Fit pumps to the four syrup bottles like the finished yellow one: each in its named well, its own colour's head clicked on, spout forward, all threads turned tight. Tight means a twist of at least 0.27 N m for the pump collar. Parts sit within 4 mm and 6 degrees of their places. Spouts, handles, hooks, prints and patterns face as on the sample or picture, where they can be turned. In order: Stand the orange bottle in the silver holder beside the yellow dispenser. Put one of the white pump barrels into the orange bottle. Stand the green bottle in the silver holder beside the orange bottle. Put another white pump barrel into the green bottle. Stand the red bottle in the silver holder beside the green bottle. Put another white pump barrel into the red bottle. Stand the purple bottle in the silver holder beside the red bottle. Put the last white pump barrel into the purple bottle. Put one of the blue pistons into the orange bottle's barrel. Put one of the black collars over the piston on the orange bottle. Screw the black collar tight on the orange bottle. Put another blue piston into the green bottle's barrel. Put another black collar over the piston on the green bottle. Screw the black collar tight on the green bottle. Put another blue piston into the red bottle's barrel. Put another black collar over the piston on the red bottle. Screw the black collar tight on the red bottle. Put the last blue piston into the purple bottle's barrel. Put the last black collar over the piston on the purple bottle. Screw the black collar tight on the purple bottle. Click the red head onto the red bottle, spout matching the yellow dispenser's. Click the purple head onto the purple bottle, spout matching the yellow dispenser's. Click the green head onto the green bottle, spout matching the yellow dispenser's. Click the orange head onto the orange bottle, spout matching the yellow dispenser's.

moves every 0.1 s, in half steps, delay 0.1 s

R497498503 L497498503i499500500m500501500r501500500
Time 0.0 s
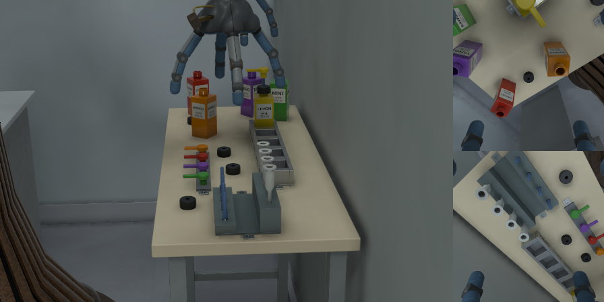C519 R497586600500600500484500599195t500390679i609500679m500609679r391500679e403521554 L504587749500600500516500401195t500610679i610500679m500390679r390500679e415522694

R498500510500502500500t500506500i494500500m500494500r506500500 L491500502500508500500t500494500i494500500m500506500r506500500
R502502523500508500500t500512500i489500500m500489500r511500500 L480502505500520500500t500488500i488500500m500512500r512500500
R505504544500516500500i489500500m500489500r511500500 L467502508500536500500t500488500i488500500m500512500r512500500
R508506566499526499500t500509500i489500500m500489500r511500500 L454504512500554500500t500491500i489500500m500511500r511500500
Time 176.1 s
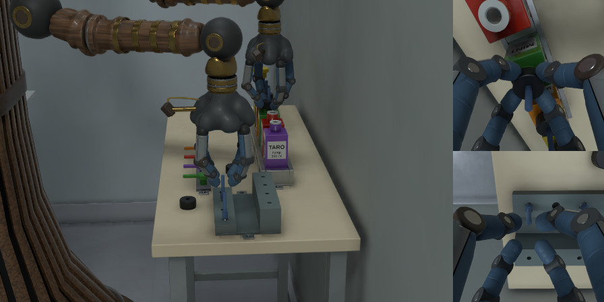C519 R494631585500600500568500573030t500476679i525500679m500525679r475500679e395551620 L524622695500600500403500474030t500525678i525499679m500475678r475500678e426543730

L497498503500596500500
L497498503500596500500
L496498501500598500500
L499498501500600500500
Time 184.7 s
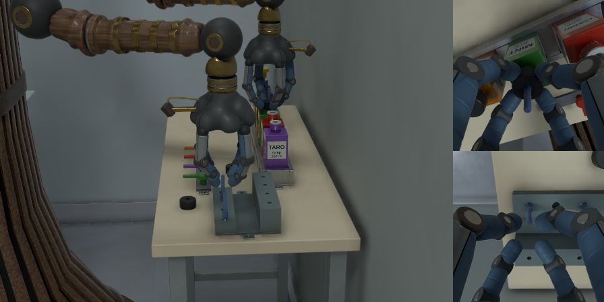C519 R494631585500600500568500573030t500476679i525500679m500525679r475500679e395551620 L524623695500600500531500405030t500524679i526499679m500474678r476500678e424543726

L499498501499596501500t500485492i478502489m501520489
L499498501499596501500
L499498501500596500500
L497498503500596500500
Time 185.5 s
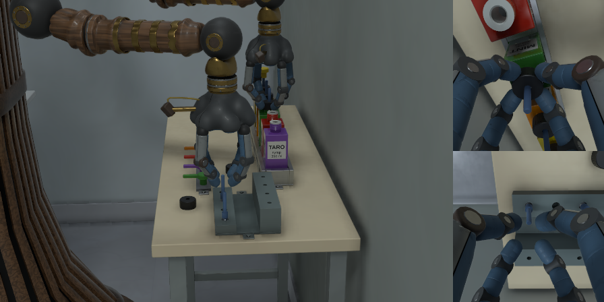C519 R493631585500600500568500573030t500476679i525500679m500525679r475500679e395551620 L524623695499600500405499468030t500524679i525499679m500475678r476500678e426542730

L499498501499596499500
L497498503500596500500
L499498501500596500500
L497498500500596500500
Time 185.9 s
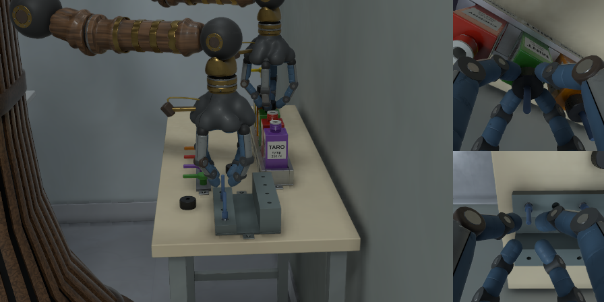C519 R493631585500600500568500573030t500476679i525500679m500525679r475500679e395551620 L524623695500600500408500540030t500524679i525500679m500474678r476500678e427542733

L497498500500596500500
L499498501500596500500
L499498501500596500500
L497498503499582501500
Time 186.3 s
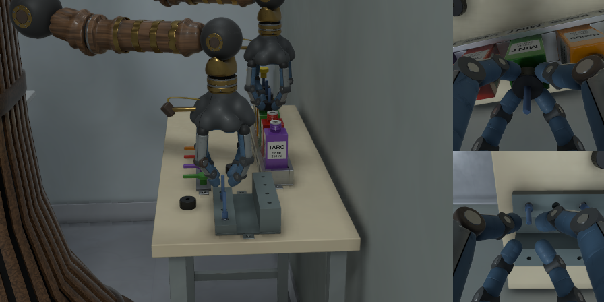C519 R494631585500600500568500573030t500476679i525500679m500525679r475500679e395551620 L524623695500600500450500587030t500524679i525500679m500474678r476500678e428542735

L496498501499564501500
L497498500500552500500
L497498500499548499500
L499498501499546499500
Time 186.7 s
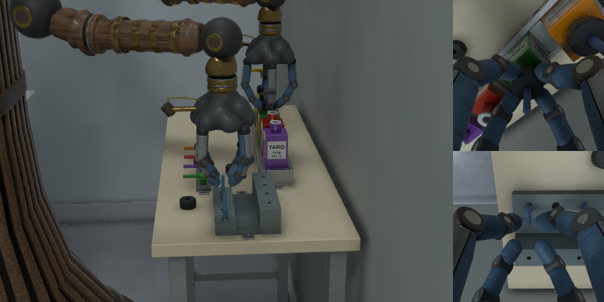C519 R494631585500600500568500573030t500476679i525500679m500525679r475500679e395551620 L524623695499600500501500600030t500524679i526500679m500475678r476500678e429541737

L499498501500548500500
L497498500500548500500t500487494i481503491m502517492r517500491
L496498501500548500500t500490495i485503493m502513494r514499493
L496498501500548500500t500489494i484503492m503514493r515499492
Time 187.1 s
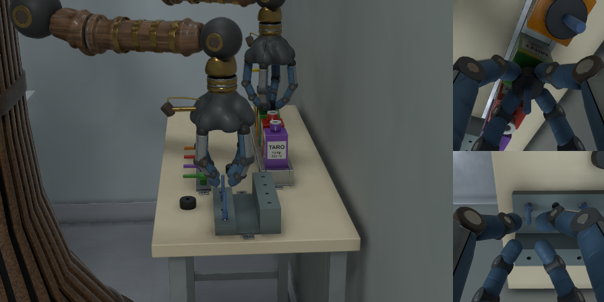C519 R494630585500600500568500573030t500476679i525500679m500525679r475500679e395551620 L524623695499600500537500593030t500524679i525499679m500475678r476501678e429541738

L497498500499548499500t500487493i482504490m504517491r518498490
L497498500497548500500t500485492i480505489m506519490r521496489
L496498501499550501500t500484492i480506489r522495488
L497498500500550500500i481508490m509519490r522494488
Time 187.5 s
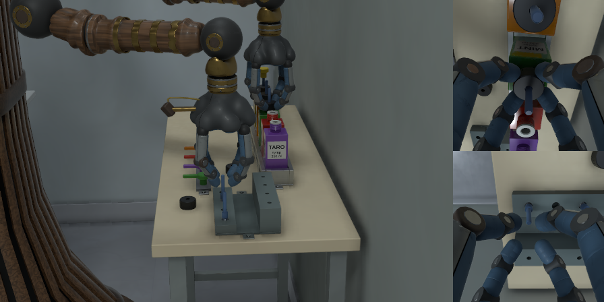C519 R494630585500600500568500573030t500476679i525500679m500525679r475500679e395551620 L524623695500600500567500574030t500525679i524497678m496475678r475503678e430541739

L499498501500492500500i481509490r522492488
Li482511490m512519490r522491488
hold
hold
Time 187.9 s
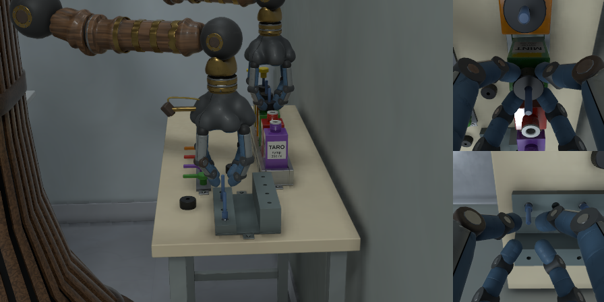C519 R493630585500600500568500573030t500476679i525500679m500525679r475500679e395551620 L524623695500600500570500571030t500524679i524498678m498475678r475502678e430541740

hold
L496498501500518500500t499482490i477509487m509523487r525493485
L496498501500530500500t499480489i474509485m509525485r528493483
L497498500500522500500t499480489m510526485r528492483
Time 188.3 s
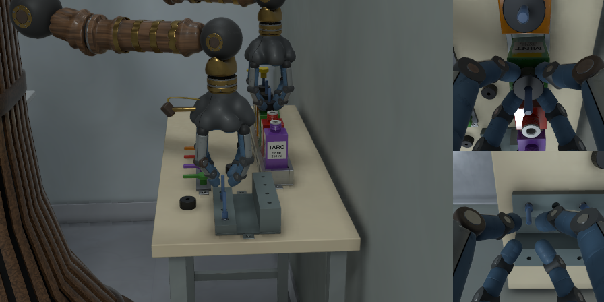C519 R494631585500600500568500573030t500476679i525500679m500525679r475500679e395551620 L524623695499600500573500568030t500524679i524498678m497475678r475502678e430541740

Lt499480489i474511485r529490483
L497498500499506499500t499480489i474512485m512526485
hold
Lt499480488i474513484m513526484r529489482
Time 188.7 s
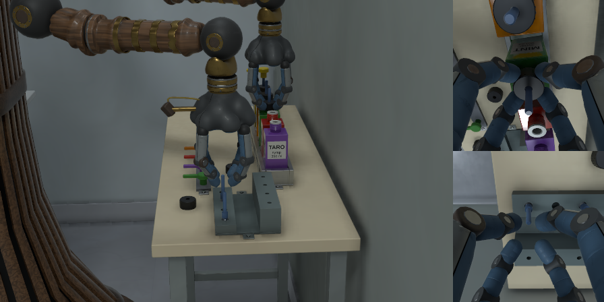C519 R494630585500600500568500573030t500476679i525500679m500525679r475500679e395551620 L524623696500600500578500562029t500524679i524497678m496475678r475503678e430541740

R499500501
R499510501 Lt499480488i474514484r529488482
R499522501 Lt499480488m514526484
R499532501 Lt499480489i474515484r529487482
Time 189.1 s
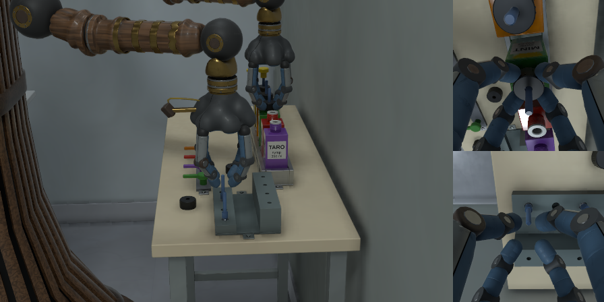C519 R494632585500600500568500573030t500476679i525500679m500525679r475500679e396551620 L524623695500600500578500562029t500524678i524497678m497475678r475503678e430541740

R499538501 Lt499480489
R499532501 Lt499480489i474515484m514526484r528487482
R497522500 Lt499480489i474516484m515526484r528486482
R497510500 Lt498480489
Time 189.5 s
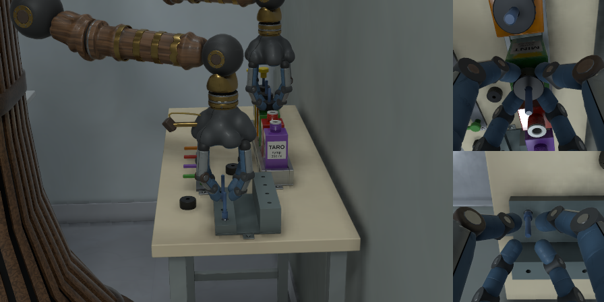C519 R494639585500600500568500573030t500476679i525500679m500525679r475500679e396551618 L524623695500600500578500562029t500524678i524498678m497475678r475502678e430541740

Lt498480489
Lt498480489
Lt498480489
Rt500504500i497500500m500498500r503500500 Lt499484492i478508488m507521489r523494487
R499498501t500506500i495500500m500495500r505500500 Lt500495498i493504497m504507497r508496497
L497496500t500501500i501500500m500499500r499500500
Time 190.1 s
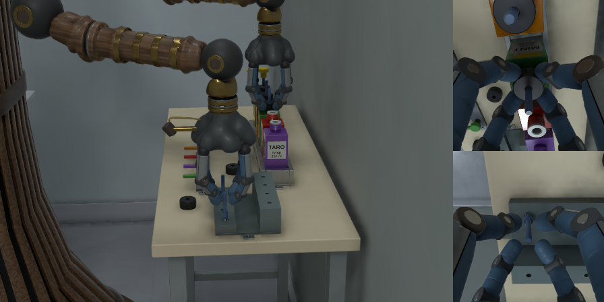C519 R494641585500600500568500573027t500477679i524500679m500524679r476500679e396551618 L524623695500600500578500562030t500525679i524498678m497475678r475503678e430541740

Rt500506500i495500500m500495500r505500500 L499496501t500501500r499499500
R499498501t500506500i495500500m500495500r505500500 L499496501t500501499i502501499m501498499r499499499
Rt500506500i495500500m500495500r505500500 L499494501t500502499i502501499m502498499r498498499
Rt500506500i494500500m500495500r505500500 Lt500506499i506502500m502494500r495498500
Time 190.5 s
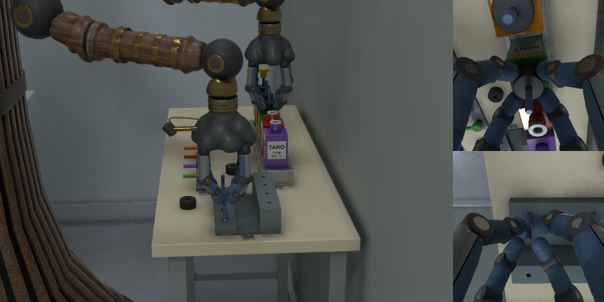C519 R494641585500600500568500573016t500484679i519500679m500519679r481500679e396551618 L524623695500600500579500561034t500527679i526497679m496473678r473503679e430541740

Rt500506500i494500500m500495500r506500500 Lt500508500i509502500m502492501r492498500
Rt500506500i494500500m500495500r506500500 Lt500506500i507502500m502494501r494498500
Rt500505499i493500499m500494499r506500499 Li504501500r496499500
Rt500501499i493500499m500499499r507500499
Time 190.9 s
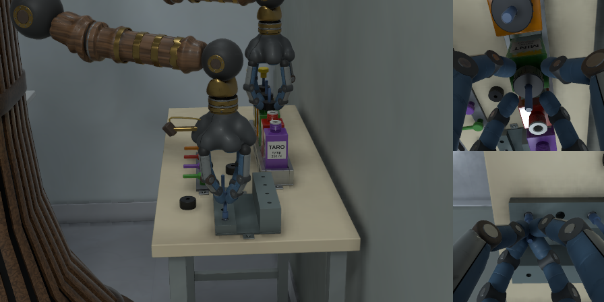C519 R494641585500600500568500573005t500490680i514500680m500515680r486500680e396551618 L524622695500600500580500560048t500534679i534499678m499466678r467501678e430541740

Rt500505497i495500497m500495497r504500497
Rt500509495i490500494m500489494r509500494
Rt500513493i485500490m500484491r514500491
Rt500513493i483500490m500482490r516500491
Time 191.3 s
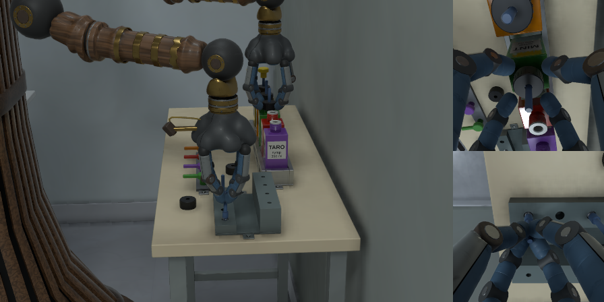C519 R494641585500600500568500573004t500491680i511500680m500514680r488500679e396551618 L524622695500600500580500560049t500535678i535500678m500466678r465501678e430541740

Ri484500490
hold
R499496501 L496496501
R499484501 L497484503
R499468501 L499468501
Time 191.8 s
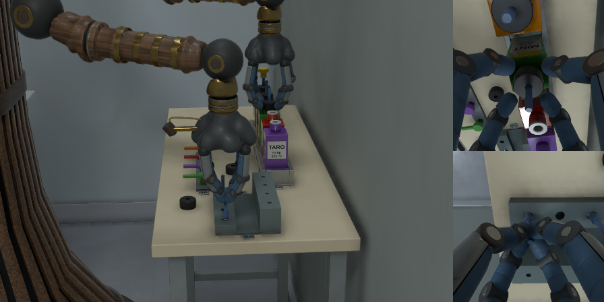C519 R494640585500600500568500573002t500492679i510500679m500514679r489501679e396551618 L524622695500600500580500560049t500535678i535500678m500466678r465501678e430541740

R497446503 L499448501
R498430507 L497436503
R506426527 L497434511500492503500
R514432552 L496442522500482503500
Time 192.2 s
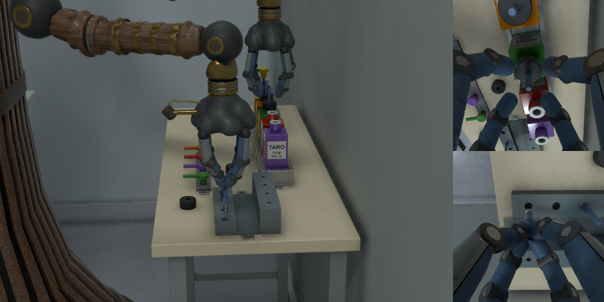C519 R494628586500600500568500573002t500492679i510500679m500514679r489501679e395551620 L524610696500600500579500561049t500535678i535500678m500466678r465501678e429541741

R522444575 L495458551500472500500
R527456589 L492474580500462500500
R528464596 L488482597500454500500
R529468598 L488484606501450501500
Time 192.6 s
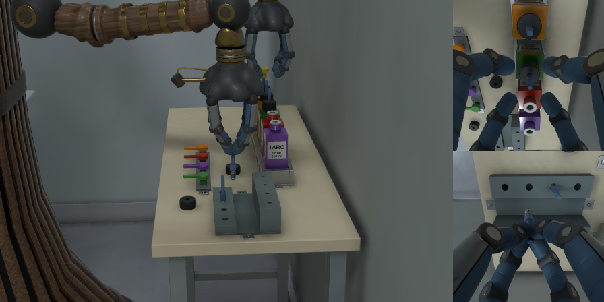C519 R499618600500600500568500573002t500492679i510500679m500514679r489501679e396551620 L523602706500600499566500575049t500535678i535500678m500465678r465501678e426543743

R529470598 L488486606501446501500
R529472598e539494459 L488488606501442501500
R529472595e549490453 L489490604501440501500
R529472595e559486455 L488490603501440501500
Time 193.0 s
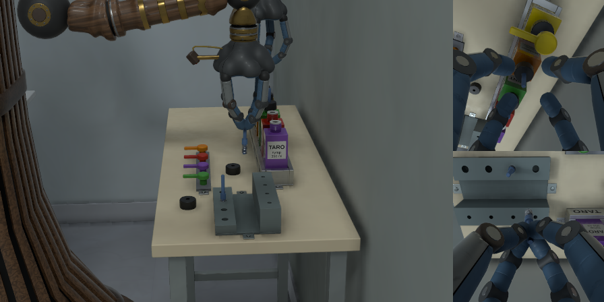C519 R507611624500600499568501573002t500492679i510500679m500514679r489501679e405550612 L521599732500600499524501597049t500535678i535500678m500465678r465501678e418545747

R529472595e567482461 L488488606501440501500
R529472595e575480470 L488488606503442500500
R531470596e580476479 L488488603503442500500
R531472596 L488488603501442501500
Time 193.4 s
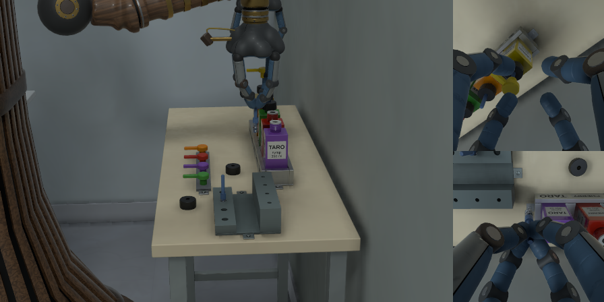C519 R513605642500600499568501573002t500492679i510500679m500514679r489501679e416547606 L519597752500600499485501599049t500535678i535500678m500465678r465501678e417546750

R529472595 L488488603500446500500
R528476591 L488490597501452499500
R526480579t500511494i485501491r515501491 L489494586503460500500
R521486568 L491498573501468501500
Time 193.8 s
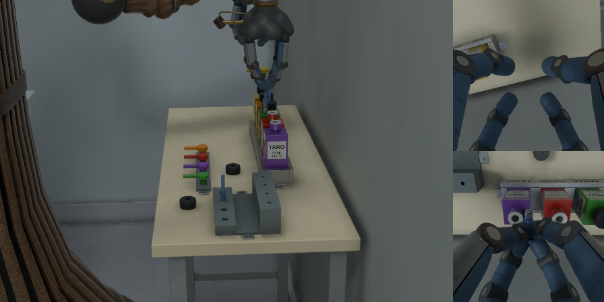C519 R520600663500600499568501573002t500492679i510500679m500514679r489501679e433541607 L517595774500600499446501584049t500535678i535500678m500465678r465501678e417545754

R516498550 L493508552501474501500
R511510533 L493518534501480499500
R503518516 L495518515501488499500
R501516501m501481489 L496516504503492500500
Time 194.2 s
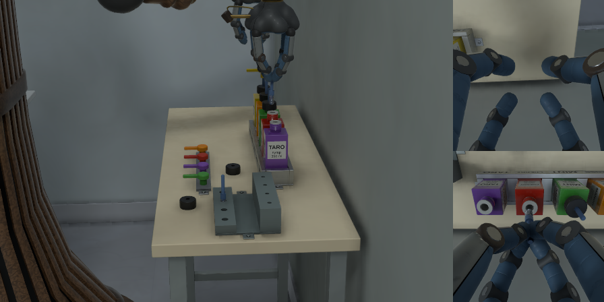C519 R524600675500600499568501573002t500492680i510501679m500514680r489501679e442537611 L516597787500600499429500571049t500535678i535500678m500465678r465501678e418545756

L497508497
L499500496500500500500
R497498497
hold
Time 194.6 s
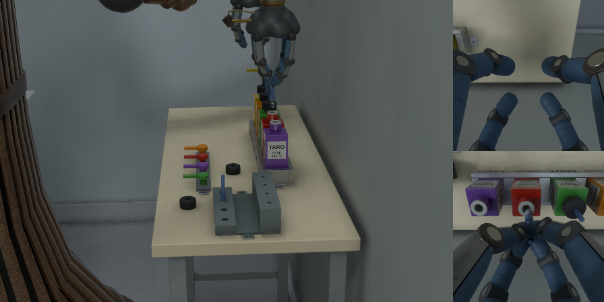C519 R524602676500600500568500573002t500492680i510501679m500514680r489501679e442537611 L516600788499600500427500568049t500535678i535500678m500465678r465501678e418545756

hold
hold
R496500496 L497498497
R497500494 L497498494
hold
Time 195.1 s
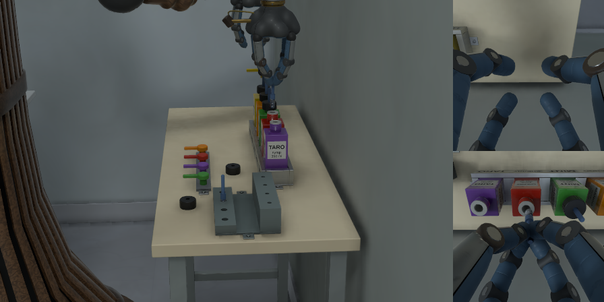C519 R524602675500600500568500573002t500492680i510501679m500514680r489501679e441537611 L516600788499600500427500568049t500535678i535500678m500465678r465501678e418545756

hold
hold
R497500497
R496502493503500497500
R495506491504500496500
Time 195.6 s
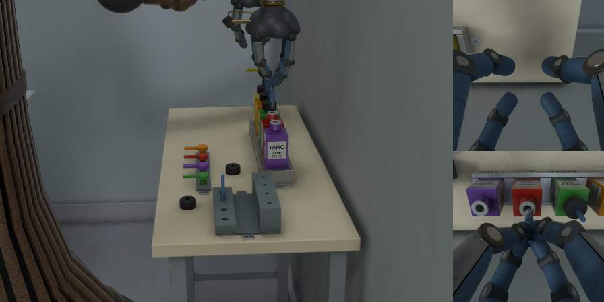C519 R524602675500600500568500573002t500492680i510501679m500514680r489501679e441537611 L516600788499600500427500568049t500535678i535500678m500465678r465501678e418545756

R496508493
R497508494501500499500
R497508497
R497508497
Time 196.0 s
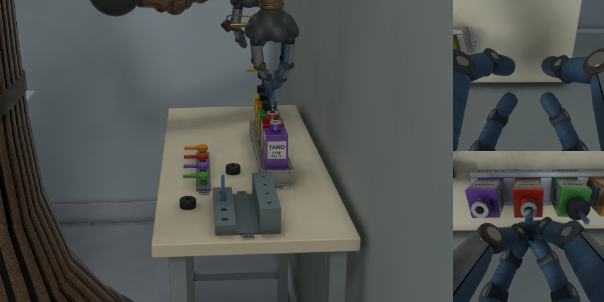C519 R524604674502600502568497573002t500492680i510501679m500514680r489501679e438539611 L516600788499600500427500568049t500535678i535500678m500465678r465501678e418545756

R499508499
R499508499
R496510498
R496510498
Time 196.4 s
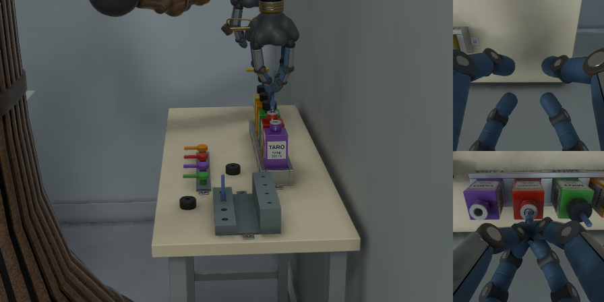C519 R524606674502600502568497573002t500492680i510501679m500514680r489501679e438539611 L516600788499600500427500568049t500535678i535500678m500465678r465501678e418545756

R497510497
R499510499
R499510499i485502491m500480489
R497508497e507496496
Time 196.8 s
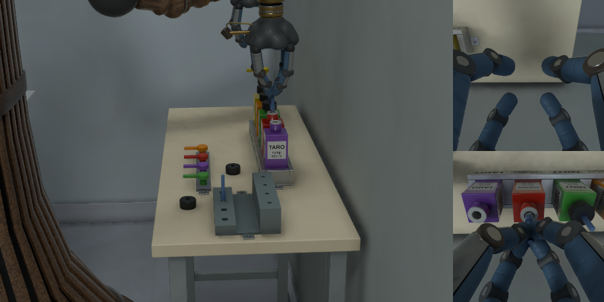C519 R524609674502600502568497573002t500492680i510501679m500514680r489501679e438539611 L516600788499600500427500568049t500535678i535500678m500465678r465501678e418545756

R497508497e506496495
R499510499
R499510499
R497508497
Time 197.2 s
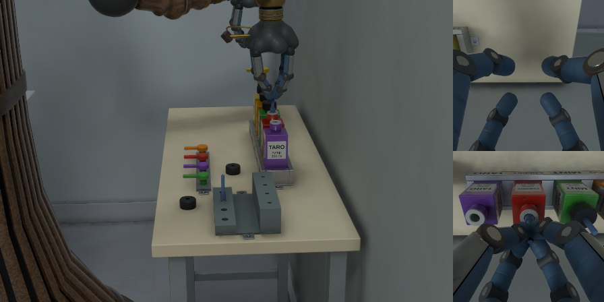C519 R524611674502600502568497573002t500492680i510501679m500514680r489501679e438539611 L516600788499600500427500568049t500535678i535500678m500465678r465501678e418545756

R497508497
R497510497
R499510499
R499510499
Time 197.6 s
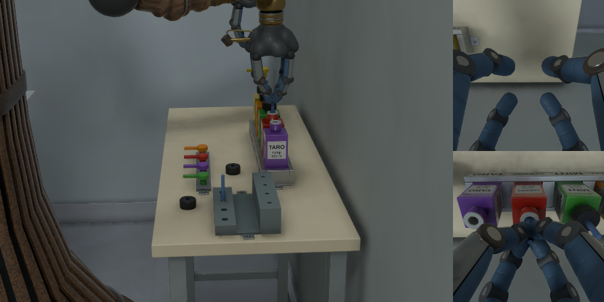C519 R524613674502600502568497573002t500492680i510501679m500514680r489501679e438539611 L516600788499600500427500568049t500535678i535500678m500465678r465501678e418545756

R497508497
R497508497
R497512497
R496512498
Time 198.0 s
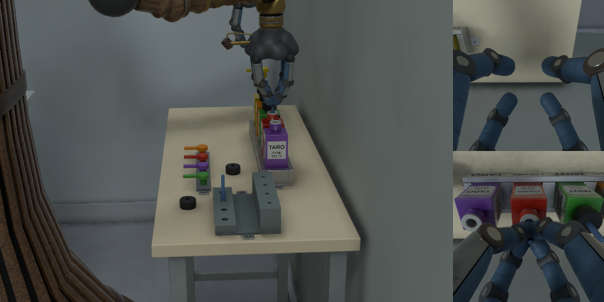C519 R524615674502600502568497573002t500492680i510501679m500514680r489501679e438539611 L516600788499600500427500568049t500535678i535500678m500465678r465501678e418545756

Rt500510494m500480488r514501492
hold
hold
R497506497t500505497i492501496m500490494r507501496
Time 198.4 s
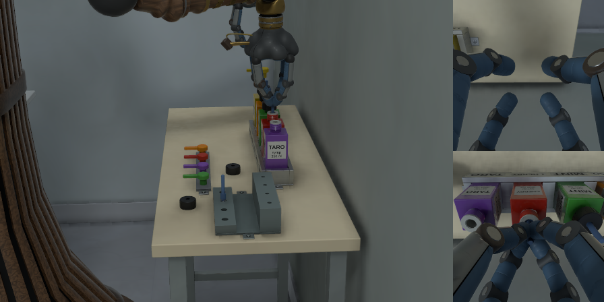C519 R524615674502600502568497573002t500492679i510501679m500514680r489501679e438539611 L516600788499600500427500568049t500535678i535500678m500465678r465501678e418545756

R497500497t500501500i499500500m500500501r501500500
R496500498t500499500i501500500m500501500r499500500
R496500498t500498500i502500500m500501500r499500500
R497498497t500498499i502500499m500502499r498500499
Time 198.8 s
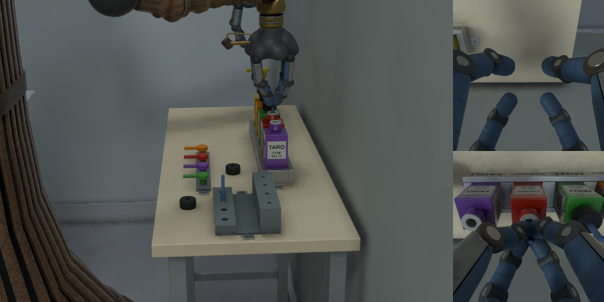C519 R524615674502600502568497573005t500491680i512501680m500515680r488501680e438539611 L516600788499600500427500569049t500535678i535500678m500465678r465501678e418545756

R497496497t500497499i503500499m500502499r497500499
R497484497t500490499i508500499m500508499r491500499
R496470498t500486500i513500500m500512500r487499500
R488462495t500483500i516500500m500516500r483499500
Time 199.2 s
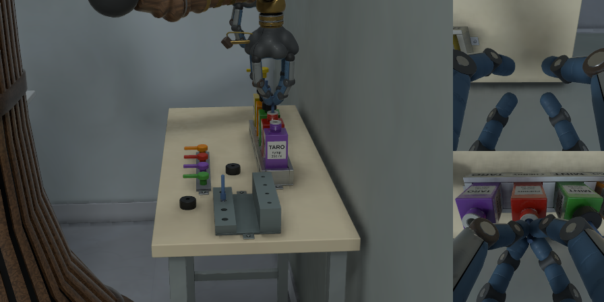C519 R524613674502600502568497573011t500487679i515501679m500518679r485501678e438539611 L516600788499600500427500568049t500535678i535500678m500465678r465501678e418545756

R474464492t500484500i517499500m500516500r483499501
R449482482t500489500i511499500m500510500r489500501
R425506474m500504500
R414532470499500501500
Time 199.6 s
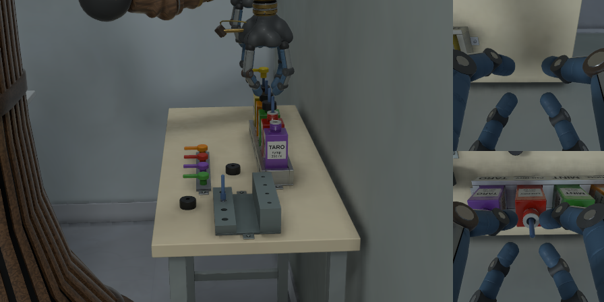C519 R517607671502600503568497573049t500467679i533500678m500535679r466500679e425544611 L516600788499600500427500569049t500535678i535500678m500465678r465501678e418545756

R414552473m500499500
R435574478497500503500
R458592487
R479602492496500501500e494500500
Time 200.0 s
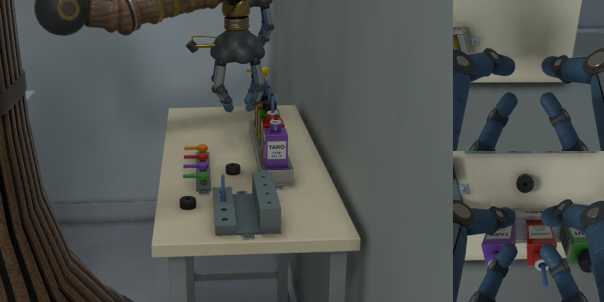C519 R502617667501600502568497573050t500466679i534500679m500535679r465500679e409549616 L516600788499600500427500569049t500535678i535500678m500465678r465501678e418545756

R489600497e518496490
R497586494499500501500e526496490
R496568498e524496494
R496544498
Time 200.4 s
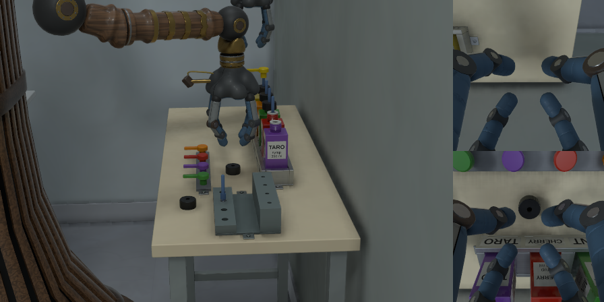C519 R499639666500600500568500573049t500466679i534500679m500535679r465500679e409549616 L516600788499600500427500568049t500535678i535500678m500465678r465501678e418545756

R496526498
R496512498
hold
hold
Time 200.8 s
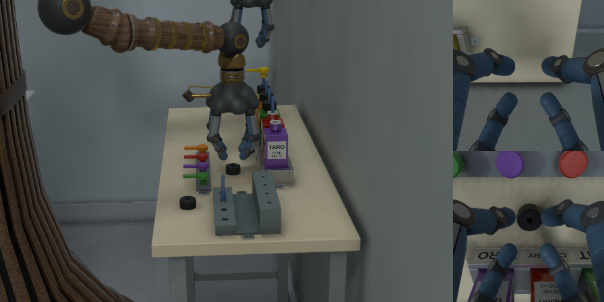C519 R499646666500600500568500573049t500466679i534500679m500535679r465500679e411549616 L516600788499600500427500568049t500535678i535500678m500465678r465501678e418545756

R497512500
R496526501
R497534500499500499500
R499536499
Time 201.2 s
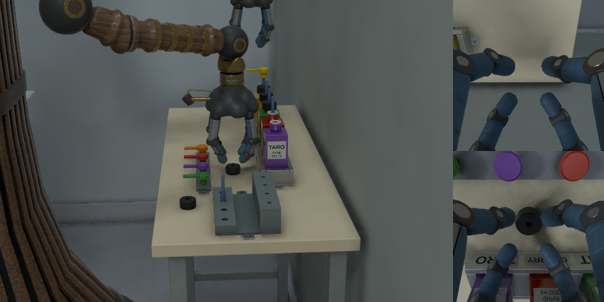C519 R499649666500600500568500573049t500466679i534500679m500535679r465500679e413548615 L516600788499600500427500568049t500535678i535500678m500465678r465501678e418545756

R497530500
R499520499
R499510499
hold
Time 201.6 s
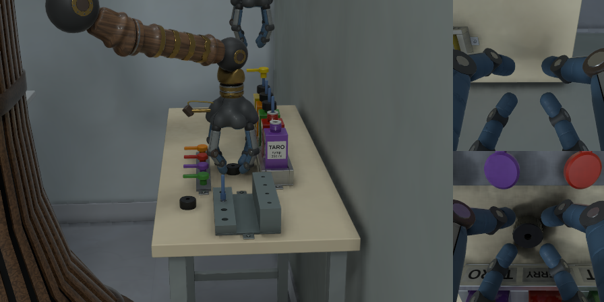C519 R499656667500600499568500573049t500466679i534500679m500535679r465500679e416548615 L516600788499600500427500569049t500535678i535500678m500465678r465501678e418545756

hold
hold
R497498497t500505500i496500500m500495500r505500500
R497496497501500501500
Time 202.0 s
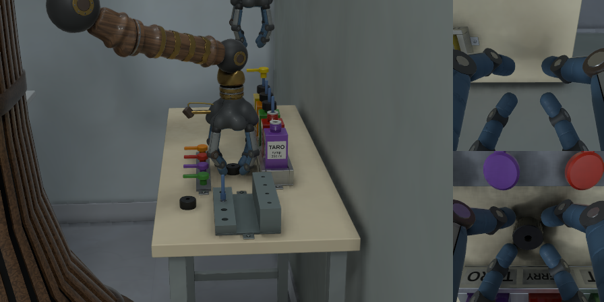C519 R499656666500600500568500573049t500466679i534500679m500535679r465500679e416548615 L516600788499600500427500568049t500535678i535500678m500465678r465501678e418545756

Rt500505500i496500500m500495500r506500500
Rt500505500i495500500m500495500r506500500
Rt500505500m500495500r506500500
Rt500505500i495500500m500495500r506500500
